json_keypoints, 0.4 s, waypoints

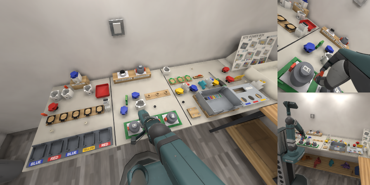R 11 401 97, -9 0 -100, 4 100 0, 6, tips 17 32 124, 16 61 126, 7 44 66. Base. Head 76 55. Camera -43 243 633, 14 56 -82, 97 -24 0
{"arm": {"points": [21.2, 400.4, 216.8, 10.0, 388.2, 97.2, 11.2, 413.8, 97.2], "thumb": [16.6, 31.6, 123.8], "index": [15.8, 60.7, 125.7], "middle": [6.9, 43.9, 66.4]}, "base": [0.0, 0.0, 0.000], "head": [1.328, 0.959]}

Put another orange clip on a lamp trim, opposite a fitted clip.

{"arm": {"points": [20.1, 400.0, 203.0, 9.2, 390.7, 83.5, 10.1, 410.6, 83.5], "thumb": [17.3, 36.6, 122.5], "index": [16.5, 55.7, 124.4], "middle": [6.8, 43.8, 67.0]}, "base": [0.2, 0.0, 0.000]}
